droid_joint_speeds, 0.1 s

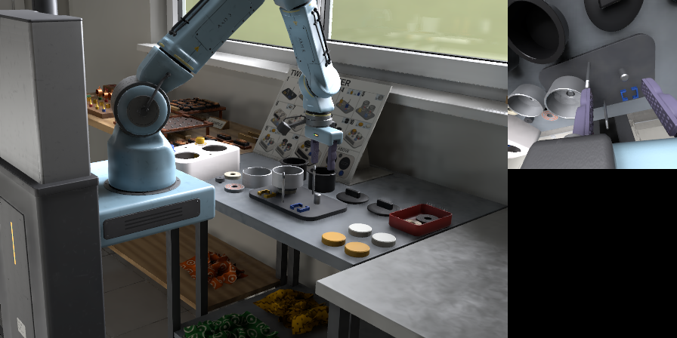R joints 23 39 16 117 -29 31 8, 506 -89 112, 1 0 -100, -13 -99 0, 56. Torso joints 510. Base. Camera -598 -1191 556, 61 74 -29, 78 -63 2

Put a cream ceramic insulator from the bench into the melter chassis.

[-0.72, -0.08, -0.28, 0.22, 0.31, -0.28, 1.01, 0.22, 0.000, 0.000, 0.000, 0.00]
